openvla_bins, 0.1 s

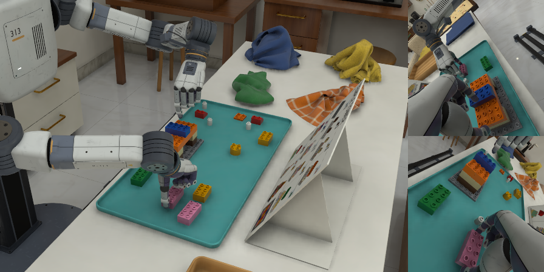R -77 144 1227, -2 85 53, 37 -49 79, 41, tips 15 8 124, 15 85 125, 6 43 74, -10 40 66, -22 40 60. L -57 -78 1401, -2 85 53, 29 -50 82, 30, tips 15 -16 124, 15 -77 126, 6 -44 74, -10 -40 66, -21 -39 59. Camera 800, 2 -85 -53

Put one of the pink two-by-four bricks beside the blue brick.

128 124 125 128 130 129 63 129 135 127 129 121 127 128 128 126 128 128 126 128 128 126 132 122 140 128 110 117 79 128 128 128 128 128 128 128 128 128 128 128 128 128 128 128
